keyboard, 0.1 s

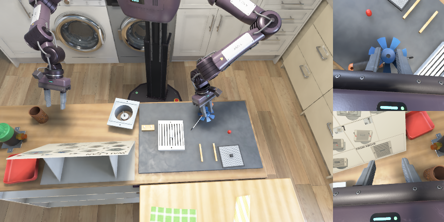R -436 774 450, -12 76 -64, -98 0 18, 53. L 236 879 489, 30 87 -38, -78 0 -63, 30. Base. Camera 1000, 4 87 49, 100 -4 0

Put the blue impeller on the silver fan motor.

L> a24 r3 s6 e5 x30
